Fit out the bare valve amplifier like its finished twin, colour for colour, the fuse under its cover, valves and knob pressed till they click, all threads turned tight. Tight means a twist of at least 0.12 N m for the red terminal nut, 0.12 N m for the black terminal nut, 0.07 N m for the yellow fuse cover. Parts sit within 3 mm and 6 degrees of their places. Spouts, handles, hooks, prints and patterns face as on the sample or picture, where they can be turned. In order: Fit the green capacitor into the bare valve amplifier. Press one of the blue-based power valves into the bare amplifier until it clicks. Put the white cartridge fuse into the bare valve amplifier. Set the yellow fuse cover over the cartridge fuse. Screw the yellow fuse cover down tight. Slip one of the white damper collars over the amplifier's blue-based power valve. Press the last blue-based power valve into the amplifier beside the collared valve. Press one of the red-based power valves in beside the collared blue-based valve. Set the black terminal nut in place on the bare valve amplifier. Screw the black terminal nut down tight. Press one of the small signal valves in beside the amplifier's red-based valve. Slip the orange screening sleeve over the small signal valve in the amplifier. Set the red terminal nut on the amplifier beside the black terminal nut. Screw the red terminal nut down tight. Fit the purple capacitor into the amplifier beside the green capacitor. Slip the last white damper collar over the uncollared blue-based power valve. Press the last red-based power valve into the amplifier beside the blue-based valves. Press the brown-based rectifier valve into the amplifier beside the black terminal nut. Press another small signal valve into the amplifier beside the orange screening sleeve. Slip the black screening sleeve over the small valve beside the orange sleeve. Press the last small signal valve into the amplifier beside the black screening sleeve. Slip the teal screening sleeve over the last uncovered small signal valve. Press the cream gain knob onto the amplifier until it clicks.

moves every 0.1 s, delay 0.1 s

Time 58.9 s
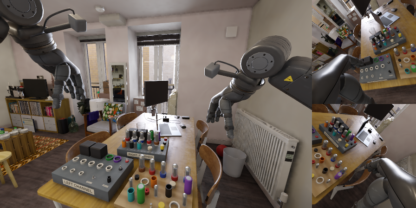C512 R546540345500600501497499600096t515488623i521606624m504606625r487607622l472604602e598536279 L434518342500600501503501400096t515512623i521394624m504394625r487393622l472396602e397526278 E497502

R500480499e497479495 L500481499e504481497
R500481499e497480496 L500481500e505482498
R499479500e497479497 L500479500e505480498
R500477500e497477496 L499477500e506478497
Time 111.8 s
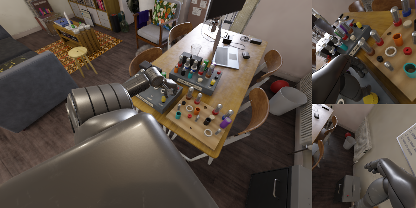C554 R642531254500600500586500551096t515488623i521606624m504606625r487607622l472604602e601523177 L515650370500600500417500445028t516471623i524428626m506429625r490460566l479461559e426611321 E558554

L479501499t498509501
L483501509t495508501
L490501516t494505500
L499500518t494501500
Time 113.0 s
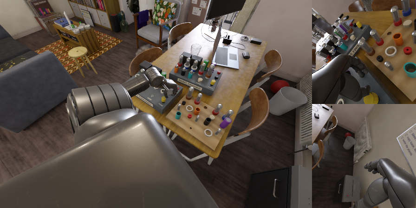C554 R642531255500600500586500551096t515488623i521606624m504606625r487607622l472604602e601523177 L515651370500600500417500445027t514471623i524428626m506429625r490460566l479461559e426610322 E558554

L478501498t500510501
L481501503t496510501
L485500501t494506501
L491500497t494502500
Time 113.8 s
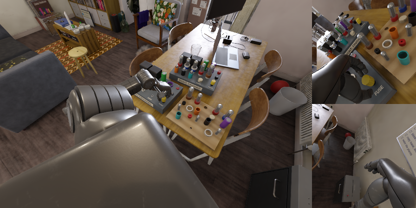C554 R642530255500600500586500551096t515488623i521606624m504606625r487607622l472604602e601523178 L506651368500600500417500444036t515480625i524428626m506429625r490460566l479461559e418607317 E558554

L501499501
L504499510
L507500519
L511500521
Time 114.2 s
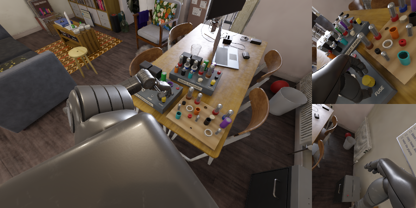C554 R642530255500600500586500551096t515488623i521606624m504606625r487607622l472604602e601523178 L507651370500600500417500444035t515478625i524428626m506429625r490460566l479461559e419607318 E558554

L514500517
L511499512
L503499508t503496499
L490498498
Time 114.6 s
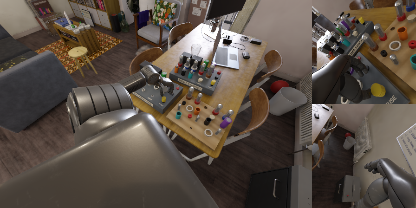C554 R642530255500600500586500551096t515488623i521606624m504606625r487607622l472604602e601523177 L511652377500600499417500445036t513480625i524428626m506429625r490460566l479461559e424607324 E558554

L482499486t501499500
L486501474t500501500
L496503471500497500500
L502503480500482500500
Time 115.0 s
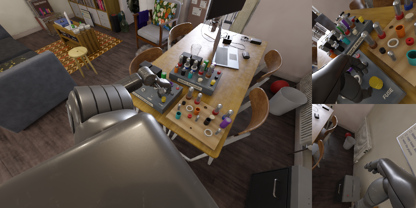C554 R642530255500600500586500551096t515488623i521606624m504606625r487607622l472604602e601523178 L506652373500600500417500444034t516477624i524428626m506429625r490460566l479461559e420607319 E558554

L503502491500465500500
L502500499500455500500
L501499501500452501500
L501498501500452501500
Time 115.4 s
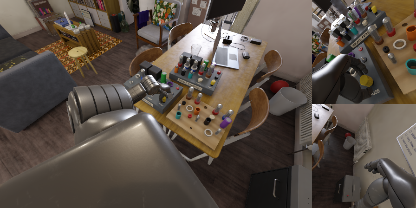C554 R642530255500600500586500551096t515488623i521606624m504606625r487607622l472604602e601523178 L507653368501600500445500417035t515478624i524428626m506429625r490460566l479461559e427618307 E558554

L501498500500456501500
L501499500500471500500
L500499500500487501500
hold
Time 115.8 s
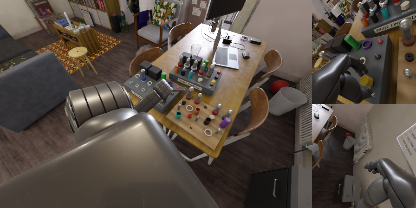C554 R642531255500600500586500551096t515488623i521606624m504606625r487607622l472604602e601523178 L507653368501600500499500400035t515478624i524428626m506429625r490460566l479461559e445629299 E558554

Lt500498500i500504499m500502500
Lt500492500i500507499m500508500
Lt500490500i500506500m500510500
Lt499495500i500504500m500505500
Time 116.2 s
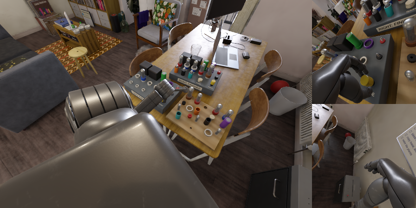C554 R642530255500600500586500551096t515488623i521606624m504606625r487607622l472604602e601523178 L507653368500600500502500400029t516475624i524432625m506432625r490460566l479461559e446629299 E558554

Lt500502500i500504500m500499500
Lt500496499i500502500m500503499
Lt501483495i499507498m499509496r500500498l500500498
Lt502477493i498510497m499512496r500500497
Lt502479493r500500497l500500497
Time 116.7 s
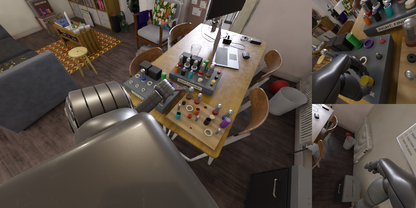C554 R642531255500600500586500551096t515488623i521606624m504606625r487607622l472604602e601523178 L507653368500600500501500400019t515471624i524437625m506436625r490460565l479460558e446629299 E558554

Lm500511496r500500497
Lr500500497l501499498
Lr500500497l501499498
Lr500500497l500499498
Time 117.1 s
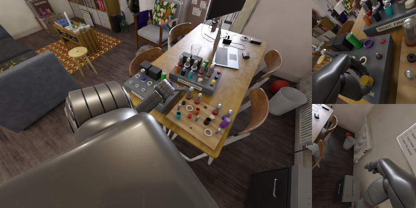C554 R642531255500600500586500551096t515488623i521606624m504606625r487607622l472604602e601523178 L507653368500600500501500400018t515470624i523437625m506437625r490460561l479460555e446629300 E558554

hold
L500500500500509500500i499509497r500499497l500500498
L500500500500525500500
L500500500500538499500t501479493i499510497l500499498
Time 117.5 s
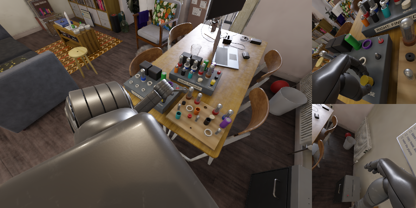C554 R642531255500600500586500551096t515488623i521606624m504606625r487607622l472604602e601523178 L507653368499600500493500400018t515470624i524437625m506437625r490460558l479459553e445629300 E558554

L500500499500544499500t501476492i498511497m500512495r500499499
L500499499500535499500t500479493i498509497m500510496l500499499
L500499499500518499500t500481494i499509497r500499499
Lt499482494r499499499
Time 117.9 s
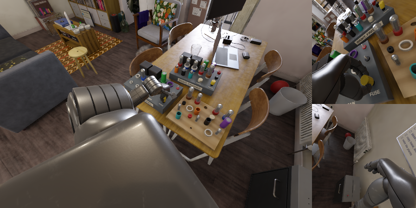C554 R642530255500600500586500551096t515488623i521606624m504606625r487607622l472604602e602523178 L507653368500600500445500416018t517470624i523436625m506437625r490459556l478458551e429620307 E558554

L501499499500501500500t498479493i499511497m500510496r499498499
Lt498476491i498512496m500512495
Lt498474490i498513495m500513494
L501499499500502500500
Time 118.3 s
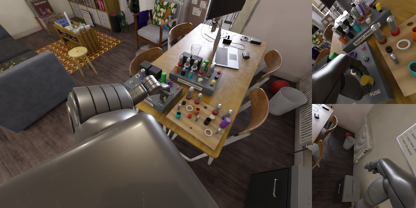C554 R642530255500600500586500551096t515488623i521606624m504606625r487607622l472604602e601523178 L507653368500600500444500417018t518470624i524437625m506437625r490457556l478458551e427618307 E558554

L501500499500514500500t497475490
L501499499499526500500t497474490
L501499499499522500500
Lt493473489i498514495
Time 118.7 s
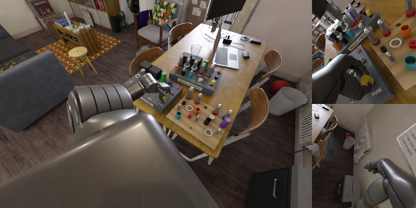C554 R642530255500600500586500551096t515488623i521606624m504606625r487607622l472604602e601523178 L507653368500600500427500432017t521470624i524436625m506438625r490457556l478458551e423614311 E558554

hold
hold
L501500498t494486496i499507498m500506498
L500500499t501500500i500501500m500501500
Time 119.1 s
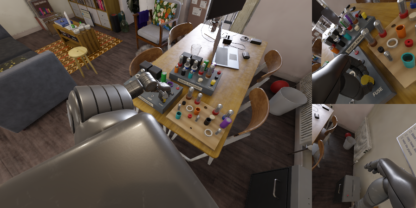C554 R642530255500600500586500551096t515488623i521606624m504606625r487607622l472604602e601523177 L507653368500600500425500434017t522470624i524436625m506439625r490457556l478458551e421612313 E558554

L499500500499500500500t500501500i500499500m500499500
L500499499t499502500i500499500m500498500
L500498499t498502500i500498500m500497500
L501496499t498503500i500498500m500497500
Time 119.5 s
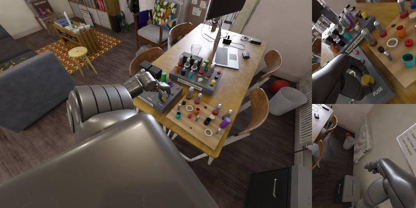C554 R642530255500600500586500551096t515488623i521606624m504606625r487607622l472604602e601523178 L506653369500600499425499434021t523472624i524433625m505437625r490457556l478458551e421611314 E558554

L501489499t496506500i500494500m501491500r500502504l501502502
L504482499t496503500i500497500m501495500l501502503
L519483497501498500500t496507500i500493500m501492500l501503504
L536491495501496500500t496511500i500489500m500489500r500501505l500501505
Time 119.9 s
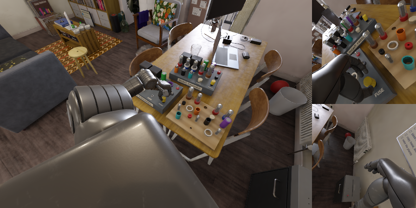C554 R642530255500600500586500551096t515488623i521606624m504606625r487607622l472604602e601523178 L508648368500600499425499434032t519476624i524429625m506430625r490459559l479460554e421611315 E558554

L547500493500495500500t497511500m500489500
L552505492500494500500r500501504
L553509492500494500500r500500502l501500502
L551512492500494500500r500500502
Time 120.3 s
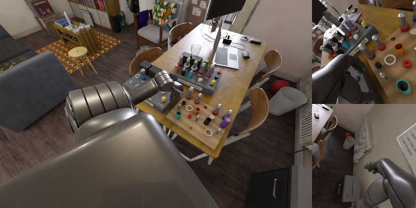C554 R642531255500600500586500551096t515488623i521606624m504606625r487607622l472604602e601523178 L526649365500600499430499429054t516488624i524418625m506418625r490460564l478461558e435617319 E558554

L548517492500495500500
L544521492501495500500r500500501
L534525494501496499500
L522525495
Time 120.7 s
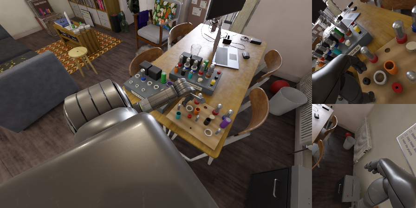C554 R642531255500600500586500551096t515488623i521606624m504606625r487607622l472604602e601523178 L545657362499600499435499424055t515488624i524418625m506418625r490460566l479461559e455624318 E558554

L511521497
L504515498
L500508500500499500500
hold
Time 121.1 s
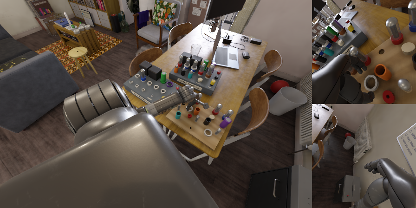C554 R642531255500600500586500551096t515488623i521606624m504606625r487607622l472604602e601523178 L549665361500600500436500423055t515488624i524418625m506418625r490460566l479461559e460626315 E558554

hold
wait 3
L498498500
hold
hold
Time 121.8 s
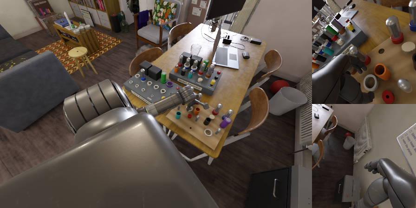C554 R642531255500600500586500551096t515488623i521606624m504606625r487607622l472604602e601523178 L549665361500600499437499422055t515488624i524418625m506418625r490460566l479461559e461627315 E558554

hold
L499504500
L499508500
L499512499
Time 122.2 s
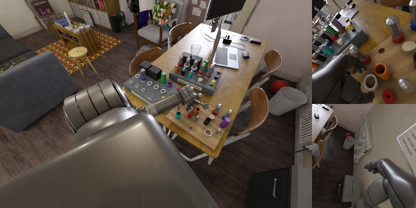C554 R642531255500600500586500551096t515488623i521606624m504606625r487607622l472604602e601523178 L549666361500600499437499422055t515488624i524418625m506418625r490460566l479461559e460627315 E558554

L499511499t500497500i500503500m500502500
L499510499t500491500i500508500m500508500
L499506500t500492500i500508500m500508500
L499503500i500502500m500502500
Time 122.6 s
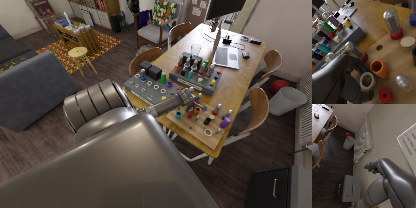C554 R642531255500600500586500551096t515488623i521606624m504606625r487607622l472604602e601523178 L549670361500600499437499423045t516483624i524423625m506423625r490460566l479461559e460627314 E558554

L499501500t499500500i500502500m500501500
Lt500499500m500501500
Lt500492499i499506499m500505499r500500498l500500499
Lt501485497i499508498m500507498r500500497l500500497
L499497500t501484497m500507498r500500497l501500497
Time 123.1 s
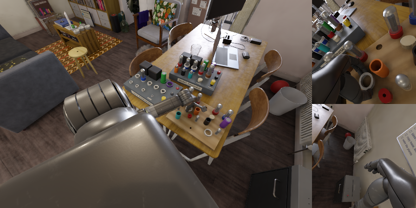C554 R642531255500600500586500551096t515488623i521606624m504606625r487607622l472604602e601523178 L549671361500600499437499422040t515481624i524426625m506426625r490460565l479461559e460627313 E558554

L498489500t502483497i499508499m500508498r500500497
L496478502501499500500i499509499r500500497l501499498
L488467508500497500500l500500498
L479460515500495500500r500500497l500500498
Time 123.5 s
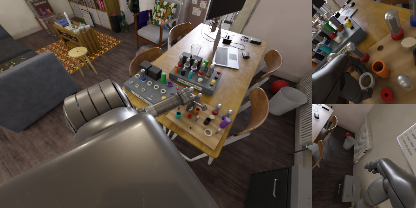C554 R642531255500600500586500551096t515488623i521606624m504606625r487607622l472604602e601523178 L548667362500600500437500422038t516479624i524427625m506426625r490460561l479461556e460627314 E558554

L469461521500492500500l500500498
L463467525500491500500r500499497l500499498
L458474528500490500500
L456478530500489500500
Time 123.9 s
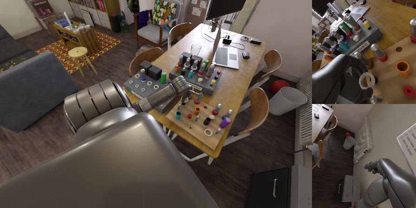C554 R642531255500600500586500551096t515488623i521606624m504606625r487607622l472604602e601523178 L538653370500600500445500416038t516479624i524427625m506427625r490460558l479460553e454624319 E558554

L455481531500488500500t501484496r500499499l500499499
L456483531500488500500
L455483532500488501500
L455483531500489501500r499499499l500499499
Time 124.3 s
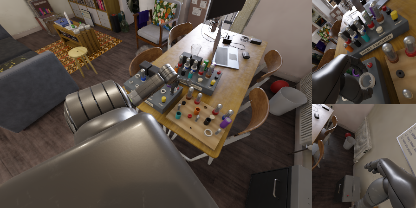C554 R642531255500600500586500551096t515488623i521606624m504606625r487607622l472604602e601523178 L520645383501600500459500409038t516479624i524427625m506427625r490459557l478459552e445620321 E558554

L455483531500489500500
L455483531500488500500e484487508
L455483531500488501500
L455482532501488501500
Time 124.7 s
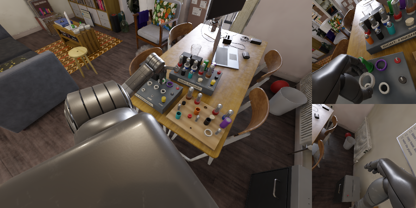C554 R642531255500600500586500551096t515488623i521606624m504606625r487607622l472604602e601523178 L502639396501600499474499403038t516479624i524427625m506427625r489458556l478458551e439616324 E558554

L455484531500489500500
L455485531500489500500
L459488528500489500500
L465491524501490501500
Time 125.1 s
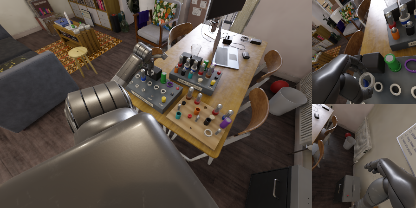C554 R642531255500600500586500551096t515488623i521606624m504606625r487607622l472604602e601523177 L484633409501600499490499401038t516479624i524427625m506427625r489458556l478458551e435611328 E558554

L475496517501493501500
L484501511501496501500
L492504504500498500500
L497503500
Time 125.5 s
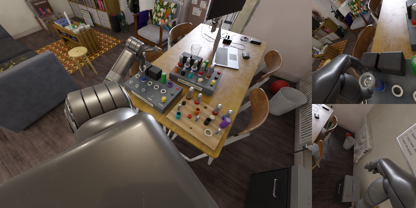C554 R642531255500600500586500551096t515488623i521606624m504606625r487607622l472604602e601523177 L474631418500600500500500400038t516479624i524427625m506427625r489458556l478458551e434609330 E558554

hold
hold
L501499499
hold
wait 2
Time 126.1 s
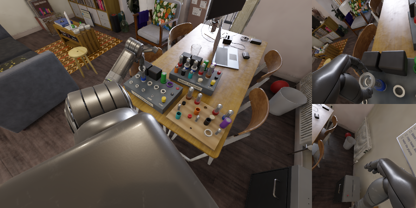C554 R642531255500600500586500551096t515488623i521606624m504606625r487607622l472604602e601523177 L473633418500600499501499400038t516479624i524427625m506427625r489458556l478458551e434609330 E558554

hold
L501498498
hold
L501498498
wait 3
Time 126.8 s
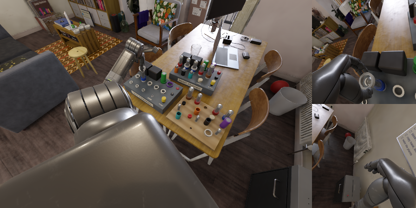C554 R642531255500600500586500551096t515488623i521606624m504606625r487607622l472604602e601523177 L473633418500600499501499400038t516479624i524427625m506427625r489458556l478458551e434609330 E558554

L500501500501500499500
L500503500501500498500
L500505500
L501506499
L501511499501500500500
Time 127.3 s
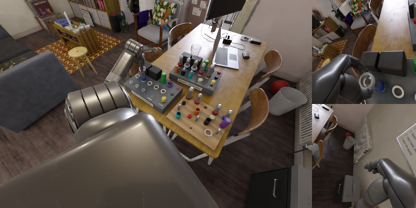C554 R642531255500600500586500551096t515488623i521606624m504606625r487607622l472604602e601523177 L473634418502600500501500400038t516479624i524427625m506427625r489458556l478458551e434610329 E558554

L500517499
L500521499
L500522499
L500522499
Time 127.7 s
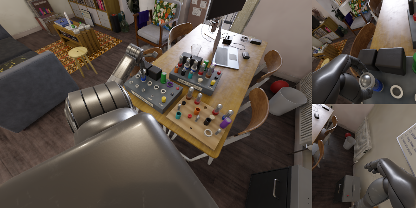C554 R642531255500600500586500551096t515488623i521606624m504606625r487607622l472604602e601523178 L473640418502600501501501400038t516479624i524427625m506427625r489458556l478458551e435612327 E558554

L500521499
L500516499
L500510499
L500507499
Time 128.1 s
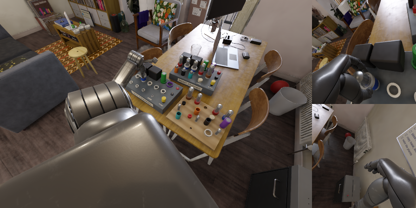C554 R642531255500600500586500551096t515488623i521606624m504606625r487607622l472604602e601523177 L473649418502600501501501400038t516479624i524427625m506427625r489458556l478458551e436614325 E558554

L500506499
L500505499
Lt500488498i499507499m500506499r500499500
Lt500496500i500502500m500502500r500499500
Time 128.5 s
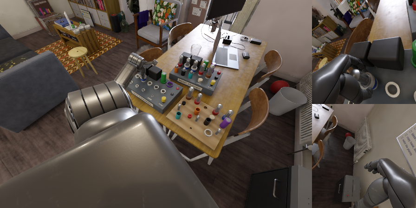C554 R642531255500600500586500551096t515488623i521606624m504606625r487607622l472604602e601523178 L473651418502600501501501400038t516479624i524427625m506427625r489458556l478458551e436615324 E558554

Lt500501500i500499500m500499500r500501500
L500500499t500501500i500499500m500499500r500501500
Lt500502500i500498500m500498500
Lt500502500i500498500m500498500
Lt500505500i500493500m500494500r500500501l500501501
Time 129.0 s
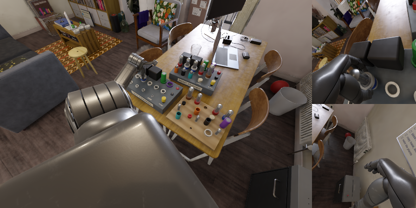C554 R642531255500600500586500551096t515488623i521606624m504606625r487607622l472604602e601523177 L473651418502600501501501400042t516482624i524425626m506425625r490458556l478458551e436615324 E558554

Lt500505500i500494500r500502503
Lr500501506l501502505
L501496500r500501504l501501503
L501487500l501501506
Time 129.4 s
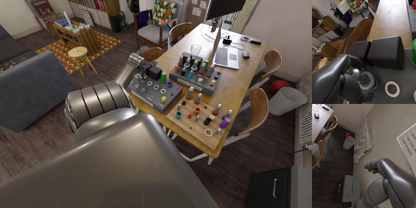C554 R642531255500600500586500551096t515488623i521606624m504606625r487607622l472604602e601523177 L473652418502600501501501400053t515487624i524419626m506419625r490460559l478460553e436615324 E558554

L501475499r500500502
L500460499l501501504e492489511
L504453497500501500500t500496500i500503499m500503500r500500504
L519460488500507500500t500495500i500505499m500505500l500500501
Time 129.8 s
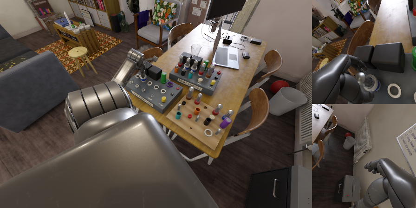C554 R642531255500600500586500551096t515488623i521606624m504606625r487607622l472604602e601523177 L473643418502600501501501400053t515487624i524418626m506419625r490460563l479461559e435613326 E558554

L536477479500514500500i500505500
L546492473499518501500i499501500m500501500
L549499471500518500500t500493499i499503500m500502499r500500499l500500499
L551503471500518500500t500499500i500501500m500501500r500500501l501500500
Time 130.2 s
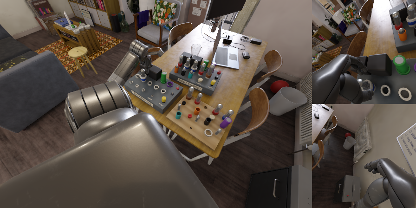C554 R642530254500600500586500551096t515488623i521606624m504606625r487607622l472604602e601523177 L485632411502600501485501401044t516483624i524423625m506423625r490460566l478461560e435611328 E558554

L550504471500517500500t500494500i500504500m500504500r500500499l501500499
L551504471500517500500t499503501i500500501m500500501r500500501l501500500
L550505471500516500500
L550505471500516500500i500499500l500500501
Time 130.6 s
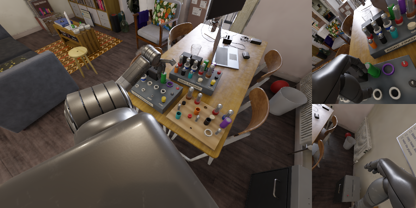C554 R642530255500600500586500551096t515488623i521606624m504606625r487607622l472604602e601523178 L505634399501600500462501408037t515478624i524426625m506426625r490460565l479461559e439613328 E558554

L550505470500516500500t500501500
L550504471500515499500
L551505471499515499500
L550505471500514500500
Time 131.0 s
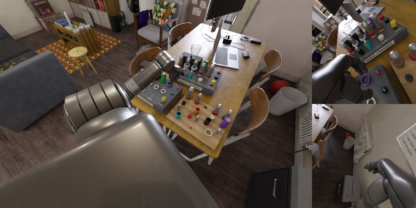C554 R642530255500600500586500551096t515488623i521606624m504606625r487607622l472604602e601523178 L525636387501600500443501418042t515482625i523425625m506424625r490460566l479461560e447615330 E558554

L550505471500514500500
L550504470500513500500
L550504471500513499500
L550505471500512499500
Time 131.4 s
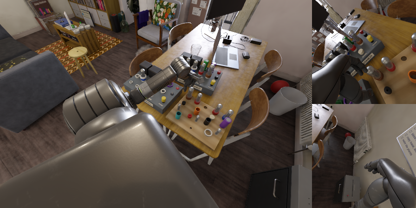C554 R642531255500600500586500551096t515488623i521606624m504606625r487607622l472604602e601523178 L545639375500600500428500431042t515481625i523425625m506424625r490460566l479461560e459617331 E558554

L549505471500512500500
L549504470500511500500
L549504471500511500500
L550504471500510499500
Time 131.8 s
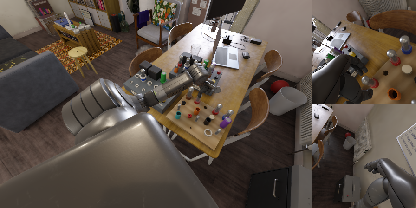C554 R642531255500600500586500551096t515488623i521606624m504606625r487607622l472604602e601523178 L565641363500600500417500444042t515481625i523425625m506424625r490460566l479461560e474618330 E558554

L549504472500510499500
L549505471500509500500
L547504472500508500500
L542504475500507500500
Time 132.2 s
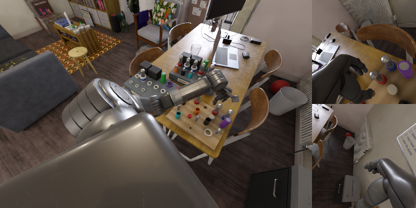C554 R641531254500600500586500551096t515488623i521606624m504606625r487607622l472604602e601523178 L585644352500600499410500456042t515481625i523425625m506424625r490460566l479461560e490617326 E558554

L533503480501506499500
L524502485500504499500
L515500491500502499500
L507499496
